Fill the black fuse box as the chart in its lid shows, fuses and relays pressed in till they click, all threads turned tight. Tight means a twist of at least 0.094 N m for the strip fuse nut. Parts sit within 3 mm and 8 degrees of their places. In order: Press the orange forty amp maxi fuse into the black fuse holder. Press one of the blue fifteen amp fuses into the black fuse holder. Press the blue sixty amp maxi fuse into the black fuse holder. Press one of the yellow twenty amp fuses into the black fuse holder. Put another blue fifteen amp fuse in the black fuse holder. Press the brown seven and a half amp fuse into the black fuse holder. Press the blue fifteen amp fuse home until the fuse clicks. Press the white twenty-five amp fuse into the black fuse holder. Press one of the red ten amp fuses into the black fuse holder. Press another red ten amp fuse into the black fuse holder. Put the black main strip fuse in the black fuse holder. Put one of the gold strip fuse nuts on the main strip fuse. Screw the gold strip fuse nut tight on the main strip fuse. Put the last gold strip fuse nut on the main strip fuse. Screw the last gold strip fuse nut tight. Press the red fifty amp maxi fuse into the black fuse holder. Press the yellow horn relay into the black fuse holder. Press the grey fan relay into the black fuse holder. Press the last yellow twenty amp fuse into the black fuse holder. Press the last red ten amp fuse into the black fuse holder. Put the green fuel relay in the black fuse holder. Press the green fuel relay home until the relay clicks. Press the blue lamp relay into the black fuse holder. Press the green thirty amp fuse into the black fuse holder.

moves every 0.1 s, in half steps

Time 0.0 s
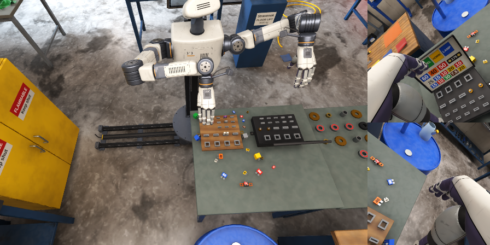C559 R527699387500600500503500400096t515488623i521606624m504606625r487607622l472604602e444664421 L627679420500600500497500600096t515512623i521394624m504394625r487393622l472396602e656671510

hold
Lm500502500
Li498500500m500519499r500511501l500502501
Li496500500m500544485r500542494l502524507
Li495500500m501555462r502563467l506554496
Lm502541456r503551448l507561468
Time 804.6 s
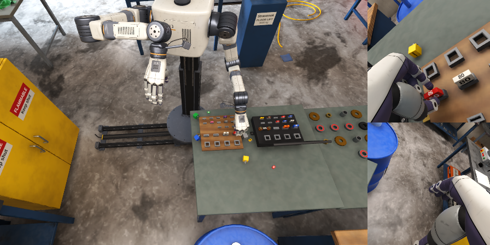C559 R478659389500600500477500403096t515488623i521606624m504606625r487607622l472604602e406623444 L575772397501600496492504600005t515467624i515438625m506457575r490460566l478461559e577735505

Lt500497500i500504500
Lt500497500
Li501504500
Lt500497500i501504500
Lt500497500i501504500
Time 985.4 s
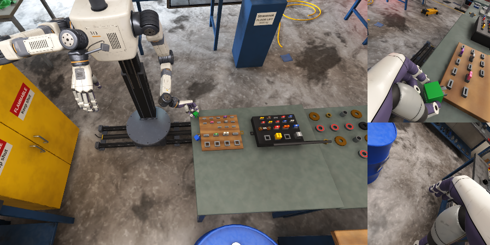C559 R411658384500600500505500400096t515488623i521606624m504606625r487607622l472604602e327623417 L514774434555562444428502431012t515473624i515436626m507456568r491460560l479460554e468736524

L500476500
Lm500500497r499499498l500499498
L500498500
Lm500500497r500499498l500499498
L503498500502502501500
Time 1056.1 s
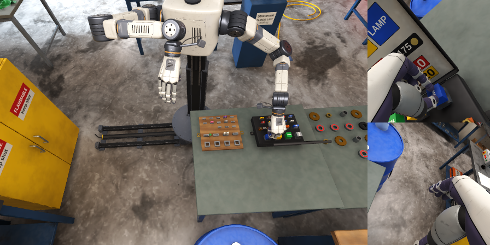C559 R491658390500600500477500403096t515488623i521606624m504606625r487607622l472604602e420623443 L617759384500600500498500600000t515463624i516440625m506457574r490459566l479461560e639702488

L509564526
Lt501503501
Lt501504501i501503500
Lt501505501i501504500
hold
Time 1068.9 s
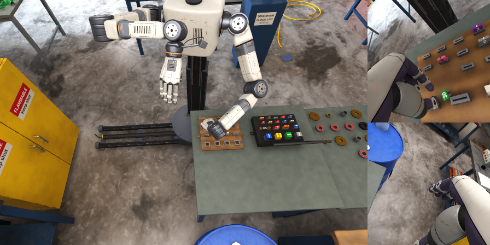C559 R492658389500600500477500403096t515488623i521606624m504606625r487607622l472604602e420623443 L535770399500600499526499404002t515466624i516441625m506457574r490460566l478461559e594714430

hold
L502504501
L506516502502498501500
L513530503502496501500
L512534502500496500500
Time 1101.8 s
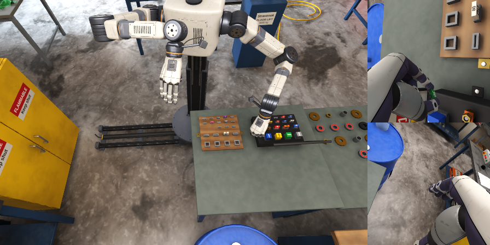C559 R492658389500600500477500403096t515488623i521606624m504606625r487607622l472604602e420623443 L599756385538593501566472569006t515469624i515439626m507455564r490458557l478459552e638700470

L422500456487472484500
L421500455486472486500
L422502453486472486500
L422502453484472484500
L419500453483474483500
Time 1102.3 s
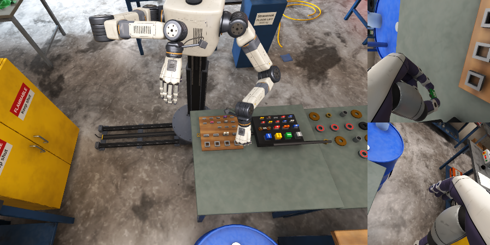C559 R492659389500600500477500403096t515488623i521606624m504606625r487607622l472604602e420623443 L578756373550587502542474587006t515469624i515439626m507455564r490458557l478459552e617717455

L419502453483474483500
L422512456481472482500
L430530460477470481500
L445552470475470480500
L467574483476472482500
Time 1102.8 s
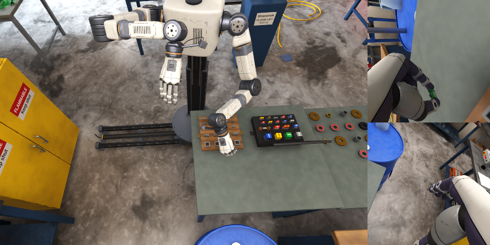C559 R492659389500600500477500403096t515488623i521606624m504606625r487607622l472604602e420623443 L560762361563577502513486598006t515469624i515439626m507455564r490458557l478459552e590725443

L487584494477476484500
L500582500480482486500
L502568501488488490500
L502548501494494495500
L500530500
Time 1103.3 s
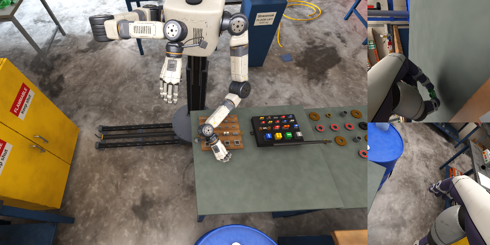C559 R492659389500600500477500403096t515488623i521606624m504606625r487607622l472604602e420623443 L558779360571570502497500600006t515469624i515439626m507455564r490458557l478459552e578729444

hold
hold
hold
hold
L503506503
L505506504t502494499i501505499r500499500
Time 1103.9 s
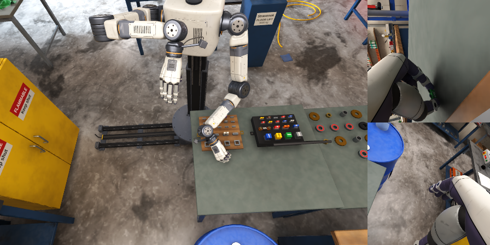C559 R492659389500600500477500403096t515488623i521606624m504606625r487607622l472604602e420623443 L558780360571570501497501600006t515469624i515440626m507455564r490458557l478459552e577729444

Lt500498500i500502500r500499500
Lt500501500i500499500r500501500
Lt500503500i500497500r500501500
Lt500505500i499495500
Lt501506500i500492500m500499503r500500502l500500502
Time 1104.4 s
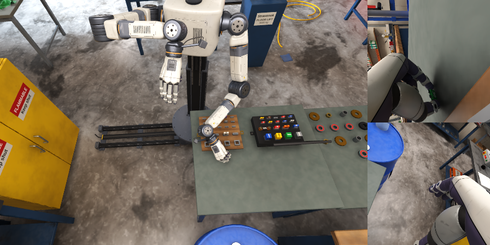C559 R492658389500600500477500403096t515488623i521606624m504606625r487607622l472604602e420623443 L558780360571570501497501600010t514472625i515438626m507455564r490459557l478459552e578729445

Li500492500m500501507r499499504l500501503
Li500492500m500501504r500501506
L503502500t502503500m500500502r500501503l501503504
L506486499502500504500t502502500m500501504r500500502l501502503
L506470499501500508500t501497500i500501500m499501505r500500503l501501504
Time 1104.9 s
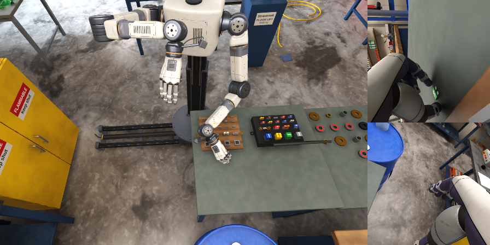C559 R492659389500600500477500403096t515488623i521606624m504606625r487607622l472604602e420623443 L558780361571571502497500600019t515477624i515429625m507456570r490459563l479462557e579729445

L511468499501500527500t500491499i500508499m500501502r500500501l500499501
L517478501500500547500i501507499m500500497r500500498l500499498
L524484502500500560500t500496500i500505500m500500501r500500501l500500501
L526486500500500562500t500498501e571496536
L524488499500500562500i500502501e567494535
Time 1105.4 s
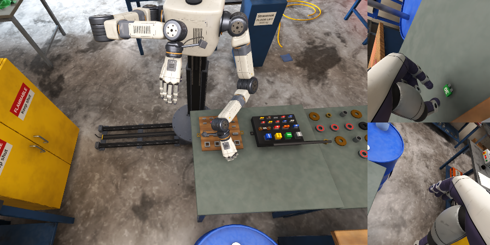C559 R492658389500600500477500403096t515488623i521606624m504606625r487607622l472604602e420623443 L561775361536593501497500600007t515469624i515436625m506457573r490460565l479461559e593729452

L524490499499500564500t500497500i500504500e563494537
L524492499499500564500t500499500i500501500
L524492499499500564500t500494498i500505498m500499499r500500499l500499499
L523494501500500565500t499500500i499500500m500499500r500500501l500500501
L523496501502500564500t500496499i500504499r500501500l501500500
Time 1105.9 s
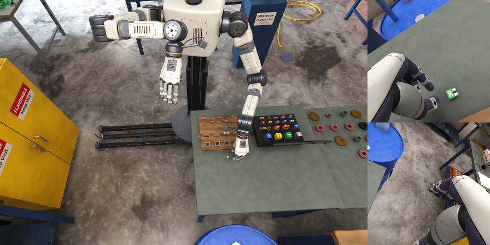C559 R492658389500600500477500403096t515488623i521606624m504606625r487607622l472604602e420623443 L565772361478598500498500600001t515465624i516441624m506456573r490459565l478461559e608727462

L523496501500500562500t501495499i501505499m500500497r500500497l501500498
L521498499498500558500t501495499r500500497
L516506500498498546500m500500497r500500497l501500497
L508512499500498528500t499503501i499497501m500500503r500500503l500500502
L503510500500500516500t499505502i499495502m500501503r500500502l500500502
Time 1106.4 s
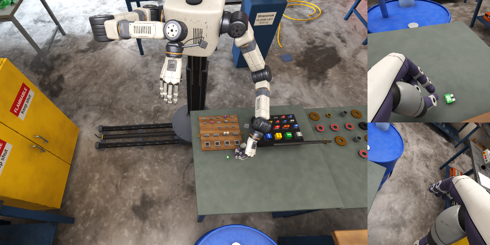C559 R492659389500600500477500403096t515488623i521606624m504606625r487607622l472604602e420623443 L569772360438579498497500600000t516461623i517445624m506456571r490460563l479461557e613725466

L500504500t499505501m500500503r500500502
Lr500500501l500500501
Lt500501500
hold
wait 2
L499502502
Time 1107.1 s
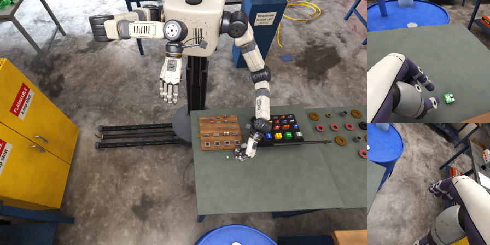C559 R492659389500600500477500403096t515488623i521606624m504606625r487607622l472604602e420623443 L569773360436577498497500600002t515466624i516441626m506456574r490460566l479461559e613725466

hold
hold
hold
L486506501502500501500
L470514501
L460522501500502500500
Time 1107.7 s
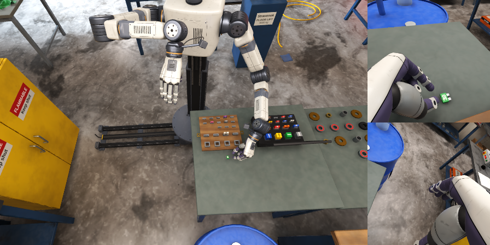C559 R492659389500600500477500403096t515488623i521606624m504606625r487607622l472604602e420623443 L567774361436577498497500600002t515466624i516441626m506456574r490460566l479461559e611726466

L460526501500502500500
L476526501
L492524501
L500514500
hold
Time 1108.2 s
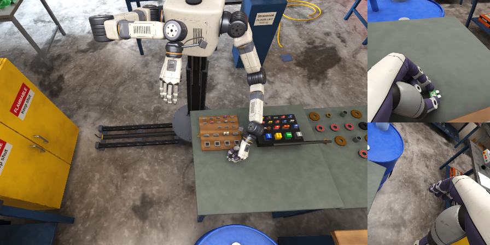C559 R492659389500600500477500403096t515488623i521606624m504606625r487607622l472604602e420623443 L560780361435576499498500600002t516466624i516440626m506456574r490460566l479461559e607728465

hold
Lt500495499i501505499
L500504500t500492498i501508498m500500498r500500498l500500498
L500500500m500500497r500500497
L502490501t500493498i501506498m500500497l500500497
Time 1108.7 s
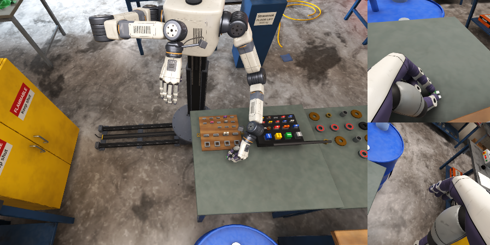C559 R492659389500600500477500403096t515488623i521606624m504606625r487607622l472604602e420623443 L560780361436576499498500600000t516462624i516445625m506456572r490460564l479461558e607728465

L502478501t500493498i501506498m500500497r500500497
L500464500i501507497m500500497r500500497l501499498
L500468500t500496499i500503499m500500497r500500497l501499498
L500482500m500500497r500500497l501499498
Lm500500497r500499498l500499498
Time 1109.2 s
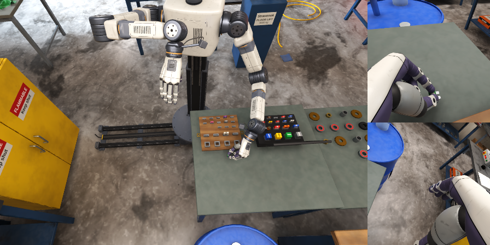C559 R492659389500600500477500403096t515488623i521606624m504606625r487607622l472604602e420623443 L560773361436577499498500600000t515462624i516445625m507456568r491460560l479460555e609727465

hold
hold
Lr499499499l500500499
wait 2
L501500498
hold
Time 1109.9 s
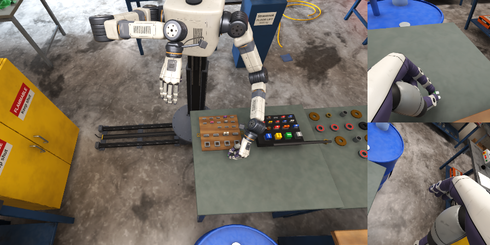C559 R492659389500600500477500403096t515488623i521606624m504606625r487607622l472604602e420623443 L560773361436576499498500600000t515462624i516444625m507456566r490458558l479459553e609727465

hold
L500500500
L500498500
L502494504491506498500
L503488505481510497500
L505484509474514497500
